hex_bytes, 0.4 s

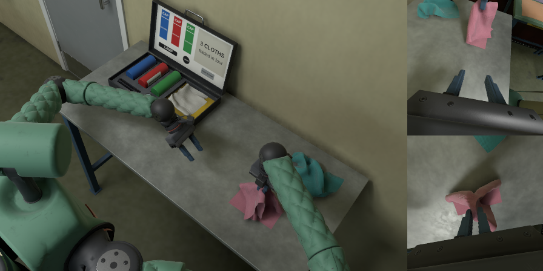R 250 1189 682, -1 100 0, 75 1 -66, 13. L 8 1190 832, 58 71 -40, -57 0 -82, 46. Base. Camera 1317, 3 79 61, 100 -3 0

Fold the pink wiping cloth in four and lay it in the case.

8007F86B1800800800EBE800800800800800800945800800800
